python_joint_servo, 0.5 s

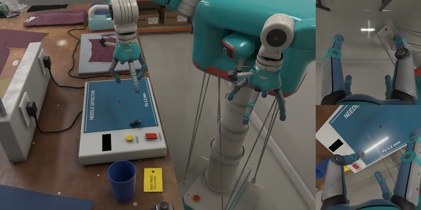R joints 104 65 -92 103 -69 79 90, 458 -236 204, 1 4 -100, -82 57 1, 51, tips 0 -35 123, 96 0 109, 0 30 123, -96 0 109. L joints 104 57 -82 116 -69 84 -11, 379 149 219, 0 0 -100, 0 -100 0, 126, tips 0 73 123, 73 0 123, 0 -73 123, -73 0 123. Torso joints 478. Camera 1016 271 672, -65 -46 -61, -59 81 2
right.servo_j([1.817, 1.143, -1.610, 1.795, -1.205, 1.382, 1.567])
right.gripper.move(0.051)
right.move_thumb(0.000, -0.035, 0.123)
right.move_index(0.096, 0.000, 0.109)
right.move_middle(0.000, 0.030, 0.123)
right.move_ring(-0.096, 0.000, 0.109)
left.servo_j([1.824, 0.996, -1.425, 2.018, -1.212, 1.462, -0.201])
left.gripper.move(0.126)
left.move_thumb(0.000, 0.073, 0.123)
left.move_index(0.073, 0.000, 0.123)
left.move_middle(0.000, -0.073, 0.123)
left.move_ring(-0.073, 0.000, 0.123)
torso.move(0.478)

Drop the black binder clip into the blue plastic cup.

right.servo_j([1.706, 1.002, -1.603, 1.690, -1.278, 1.306, 1.217])
right.gripper.move(0.048)
right.move_thumb(0.000, -0.031, 0.123)
right.move_index(0.096, 0.000, 0.108)
right.move_middle(0.000, 0.031, 0.123)
right.move_ring(-0.096, 0.000, 0.108)
left.servo_j([1.823, 0.995, -1.426, 2.017, -1.213, 1.461, -0.201])
